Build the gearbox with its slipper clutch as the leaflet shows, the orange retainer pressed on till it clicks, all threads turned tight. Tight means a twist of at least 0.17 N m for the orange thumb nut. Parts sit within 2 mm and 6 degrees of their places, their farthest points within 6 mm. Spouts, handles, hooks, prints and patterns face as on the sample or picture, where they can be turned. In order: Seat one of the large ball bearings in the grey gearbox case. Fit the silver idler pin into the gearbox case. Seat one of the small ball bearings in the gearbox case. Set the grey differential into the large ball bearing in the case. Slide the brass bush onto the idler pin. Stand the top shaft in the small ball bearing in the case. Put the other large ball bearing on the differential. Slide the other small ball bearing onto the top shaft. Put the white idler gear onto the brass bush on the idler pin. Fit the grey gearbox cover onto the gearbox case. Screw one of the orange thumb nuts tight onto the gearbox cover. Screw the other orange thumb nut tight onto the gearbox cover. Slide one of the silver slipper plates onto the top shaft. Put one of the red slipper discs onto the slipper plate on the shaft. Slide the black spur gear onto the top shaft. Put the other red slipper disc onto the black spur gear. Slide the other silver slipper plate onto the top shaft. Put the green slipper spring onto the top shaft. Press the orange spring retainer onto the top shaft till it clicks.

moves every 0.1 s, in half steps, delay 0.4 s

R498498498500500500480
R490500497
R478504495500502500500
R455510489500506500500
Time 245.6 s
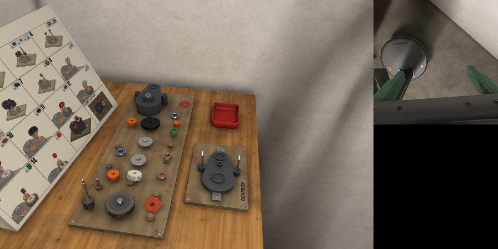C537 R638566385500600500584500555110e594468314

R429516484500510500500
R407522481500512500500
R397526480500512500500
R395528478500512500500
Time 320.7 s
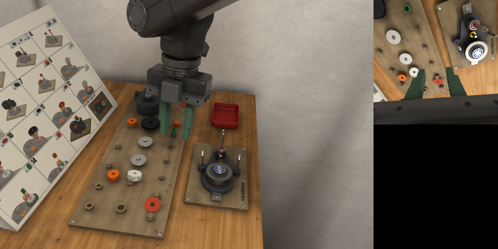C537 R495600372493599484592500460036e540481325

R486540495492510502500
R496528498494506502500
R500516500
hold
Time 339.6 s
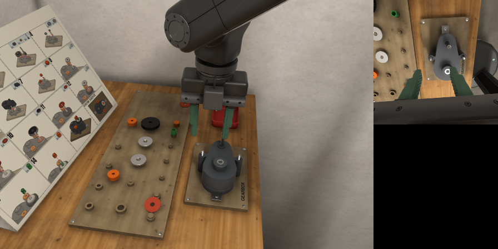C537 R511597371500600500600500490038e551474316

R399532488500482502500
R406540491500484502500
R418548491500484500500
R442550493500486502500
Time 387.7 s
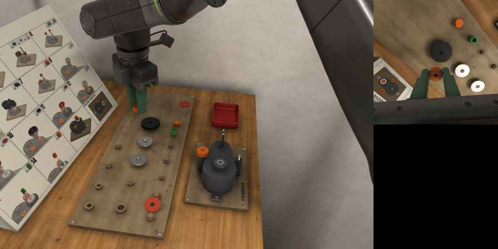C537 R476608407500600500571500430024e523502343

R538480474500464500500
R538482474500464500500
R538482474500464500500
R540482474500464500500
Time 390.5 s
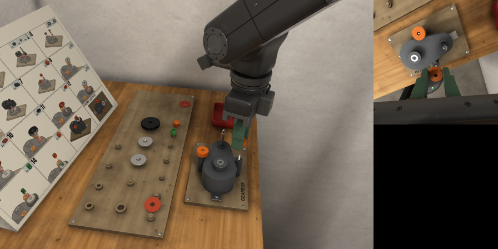C537 R530603370501600500544500590024e556473318

R500500498
hold
hold
hold
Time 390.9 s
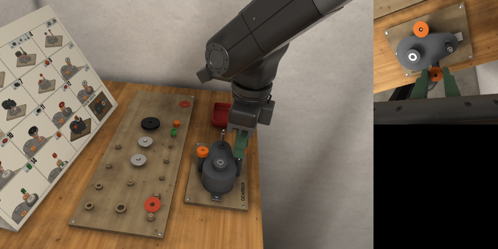C537 R530608370500600500536500593024e553474321

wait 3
R500500498
R500502498
R500506498
R502508500
R502510500
R502512498
R500510498
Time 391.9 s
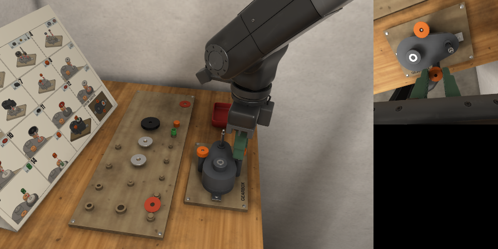C537 R530608370500600500536500593024e553475321

R500506498
hold
hold
R500502498500526502500
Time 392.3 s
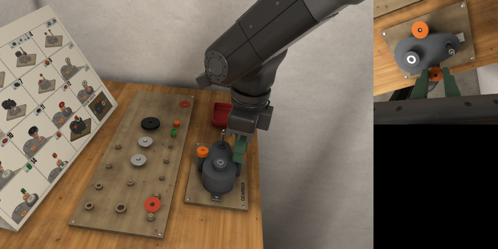C537 R530611370501600500536500593024e552476322

R500502498500558502500
R500502498500584500500
R500502498500600500500
R500502498500606502500
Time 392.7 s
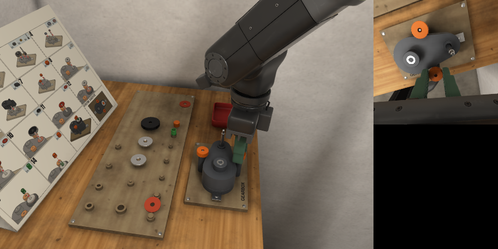C537 R530611370500600500538500592024e551476323

R500502498500608500500
R500502498500610500500
R500502498500610502500
R500502498500610500500
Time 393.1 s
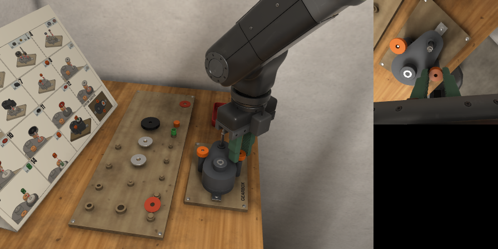C537 R530611370500600500586500551024e551476323

R500502498500610500500
R498502498500610502500
R498502498500610500500
R498502498500610500500
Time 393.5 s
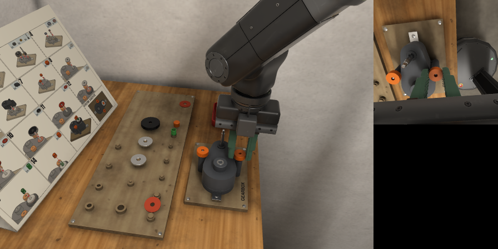C537 R530611370500600500596500473024e551476323

R498502498500610500500
R500500498500610500500
R500500500502606500500
R500500500500592500500
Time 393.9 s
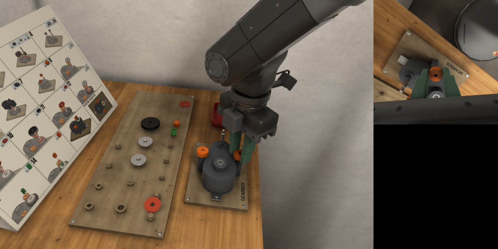C537 R530611370500600500546500411024e551476323

R500500500500570500510
R500500500502540500508
hold
hold
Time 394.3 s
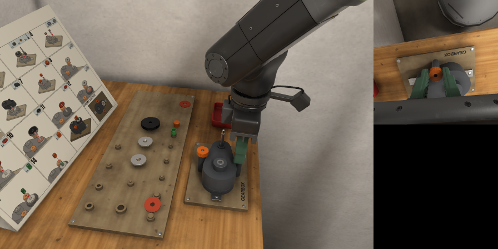C537 R530611370500600500470500405024e551476323

R500500498
hold
R500500498500496500500
R502500500500474500500
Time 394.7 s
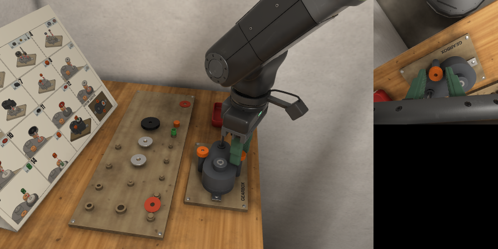C537 R530611370500600500447500415034e551476323

R502500500500446500500
R502498498500418500500
R500498498500400500500
R500498498500394500500
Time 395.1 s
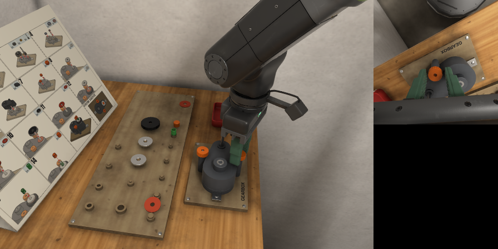C537 R530611370500600500450500414032e551476323

R500500498500392500500
R502500498500392500500
R502500500500392500500
R502498500498392500500
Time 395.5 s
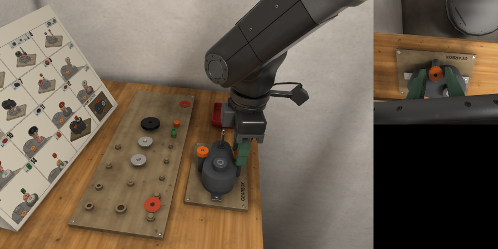C537 R530611370500600500511500401032e551476323

R500498498498392500500
R500500498500392500500
R502500498500392500500
R502498498500392500500
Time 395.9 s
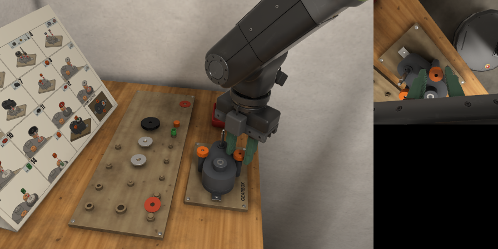C537 R530611370500600500580500440032e551476323

R500498500500392500500
R500500498500392500500
R502500498500392500500
R502498498500392500500
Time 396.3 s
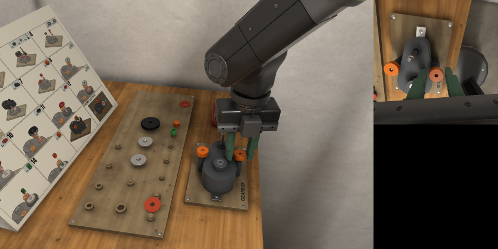C537 R530611370500600500597500526032e551476323

R502498500500392500500
R500500500500392500500
R500500498500392500500
R502498498500392500500
